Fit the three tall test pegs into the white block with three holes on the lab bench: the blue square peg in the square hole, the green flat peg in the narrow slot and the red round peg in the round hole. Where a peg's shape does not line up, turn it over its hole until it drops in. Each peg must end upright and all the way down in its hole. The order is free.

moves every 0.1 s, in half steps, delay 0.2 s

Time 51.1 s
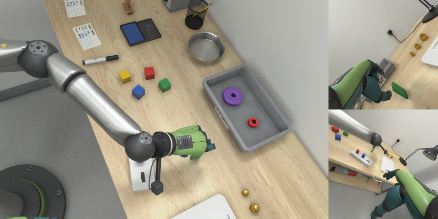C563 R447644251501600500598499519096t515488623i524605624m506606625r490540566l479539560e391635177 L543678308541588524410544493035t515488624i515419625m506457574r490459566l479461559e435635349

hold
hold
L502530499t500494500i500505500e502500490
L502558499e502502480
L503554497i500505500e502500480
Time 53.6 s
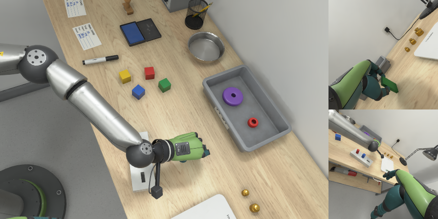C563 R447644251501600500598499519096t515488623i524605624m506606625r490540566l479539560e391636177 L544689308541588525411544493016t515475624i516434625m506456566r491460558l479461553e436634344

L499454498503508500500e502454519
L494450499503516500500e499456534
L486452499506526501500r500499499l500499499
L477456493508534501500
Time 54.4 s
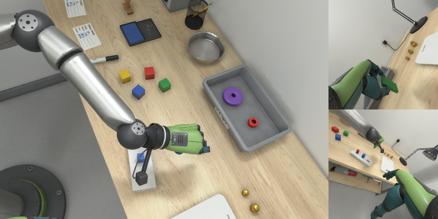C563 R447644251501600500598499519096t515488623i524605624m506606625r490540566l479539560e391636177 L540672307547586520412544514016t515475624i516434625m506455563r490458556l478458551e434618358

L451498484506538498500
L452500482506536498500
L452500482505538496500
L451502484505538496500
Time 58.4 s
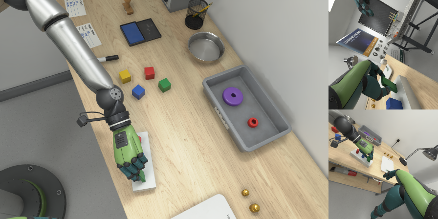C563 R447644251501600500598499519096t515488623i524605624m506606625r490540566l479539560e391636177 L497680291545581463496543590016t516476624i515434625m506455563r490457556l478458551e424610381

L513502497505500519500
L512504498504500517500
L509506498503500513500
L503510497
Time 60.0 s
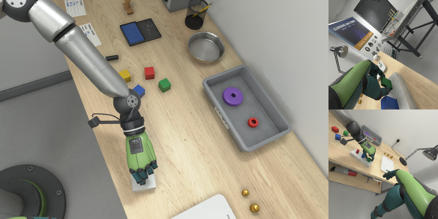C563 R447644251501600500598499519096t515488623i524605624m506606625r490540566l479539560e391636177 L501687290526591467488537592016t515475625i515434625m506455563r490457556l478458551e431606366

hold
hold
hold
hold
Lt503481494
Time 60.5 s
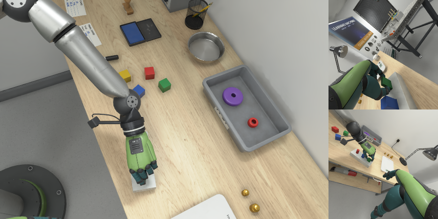C563 R447644251501600500598499519096t515488623i524605624m506606625r490540566l479539560e391636177 L501687290526591468488536592016t515475625i515434625m506455563r490457556l478458551e431605366

L498500501500500500500t503482495i502515496
L500502500506500501500t503484495i502514496
L502502499508500501500t503485496i502513496
L502502499508500501500t502486497i501512497
L500502497510500502500
L502502499508500501500t500487497i501511497
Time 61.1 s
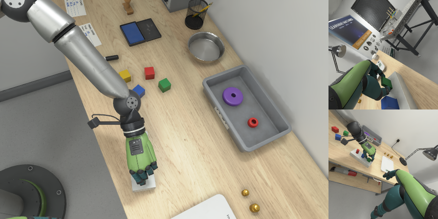C563 R447644251501600500598499519096t515488623i524605624m506606625r490540566l479539560e391636177 L501687290526592471488533594016t516475624i515433625m506455563r490457556l478458551e431604364

L502502499506500501500
hold
hold
Lt500492498i501507499
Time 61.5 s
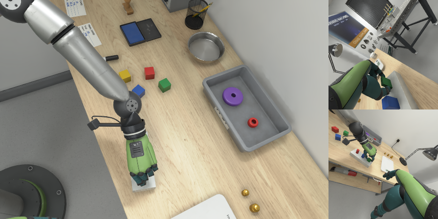C563 R447644251501600500598499519096t515488623i524605624m506606625r490540566l479539560e391636177 L501688290525594476487528595016t516475625i515434625m506455563r490457556l478458551e432601361

Lt500498500i500502500
L500500500t500501500i500499500
Lt500502500i500499500
Lt500502500i500498500
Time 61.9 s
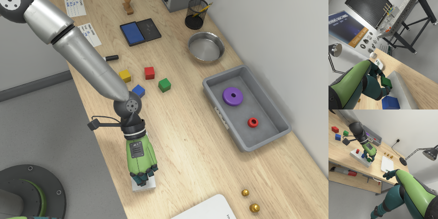C563 R447644251501600500598499519096t515488623i524605624m506606625r490540566l479539560e391636177 L501688290524594476487527595017t516476624i515433625m506455563r490457556l478458551e432601361

Lt500502500i500498500
Lt500503500i500497500
Lt500504500i500498500
hold
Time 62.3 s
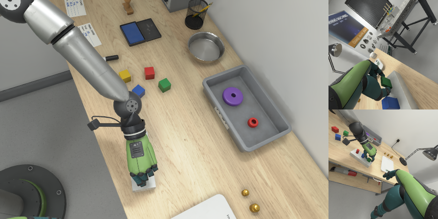C563 R447644251501600500598499519096t515488623i524605624m506606625r490540566l479539560e391636177 L501688290524594477487527595019t516477625i515431625m506455563r490457556l478458551e432601361

hold
Lt501503500
L500500500
L500498500
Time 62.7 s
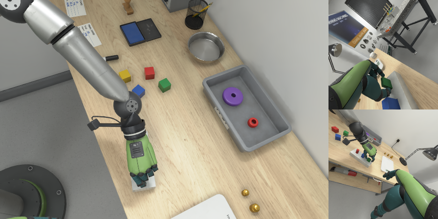C563 R447644251501600500598499519096t515488623i524605624m506606625r490540566l479539560e391636177 L501688290524594477487527595023t516480625i515429625m506455563r490457556l478458551e432601361

hold
Lt500501500
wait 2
L500490500
L500476500
L500454503497500500500t499499500m500500502r500501501l500501501
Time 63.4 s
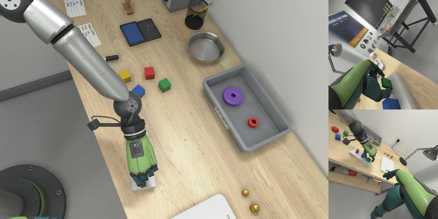C563 R447644251501600500598499519096t515488623i524605624m506606625r490540566l479539560e391636177 L501687290524594477487527595024t516481624i515429625m506455563r490457556l478458551e432600361

L499436508493500498500t499498500i500499500m500501506r500500503
L498428530487500497500m500502507r500501504l501502505
L495432553483500498500m500501507r500502507l500501504
L493448578480500498500m500500502l500501503
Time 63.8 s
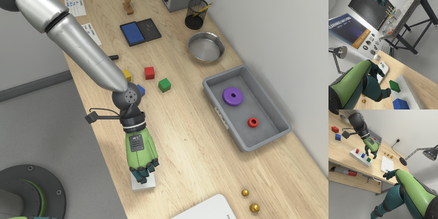C563 R447644251501600500598499519096t515488623i524605624m506606625r490540566l479539560e391636177 L501676291526593473488531594023t516480624i515428625m506456567r490458558l478459552e430595363

L494466590482500497500m500500502r500501504l501502503
L493476596483500498500m500500502r500500502l501501503
L492478594483502498500r500500502
L492480589480502498500m500500502
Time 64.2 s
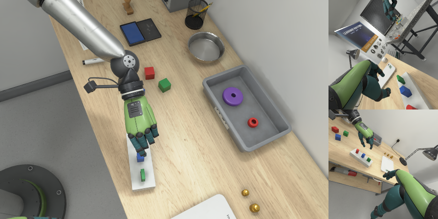C563 R447644251501600500598499519096t515488623i524605624m506606625r490540566l479539560e391636177 L499666307528588461488543589022t515480624i515428625m506457571r490460564l479461557e422594379

L494484575482500500500m500499502l500500501
L496490552486500499500l500500501
L498494533490500498500
L500498516
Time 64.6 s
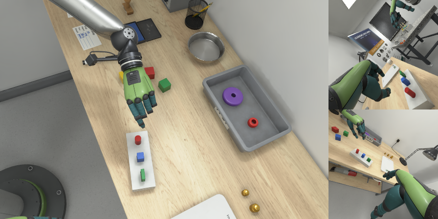C563 R447644251501600500598499519096t515488623i524605624m506606625r490540566l479539560e391636177 L498661324529581449490555583023t515480624i515428625m506457574r490460566l479461559e414599392

hold
hold
hold
hold
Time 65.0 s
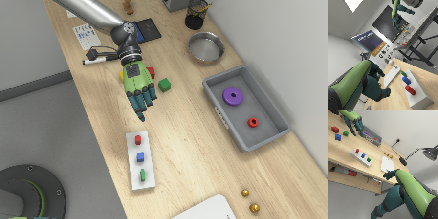C563 R447644251501600500598499519096t515488623i524605624m506606625r490540566l479539560e391636177 L498660327530579447490558581023t515480624i515428625m506457574r490460566l479461559e412601395

hold
L500500500
hold
hold
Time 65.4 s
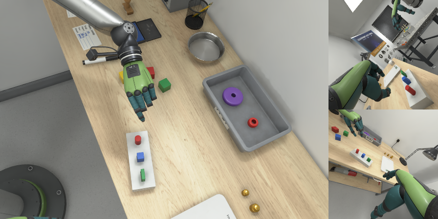C563 R447644251501600500598499519096t515488623i524605624m506606625r490540566l479539560e391636177 L498661327530579447490558581023t515480624i515428625m506457574r490460566l479461559e412601395

hold
hold
hold
hold
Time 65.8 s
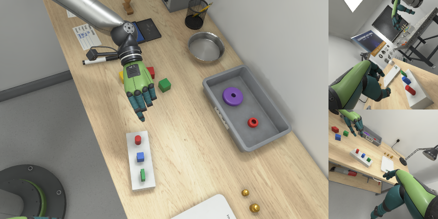C563 R447644251501600500598499519096t515488623i524605624m506606625r490540566l479539560e391636177 L498661327530579447490558581023t515480624i515428625m506457574r490460566l479461559e412601395

done
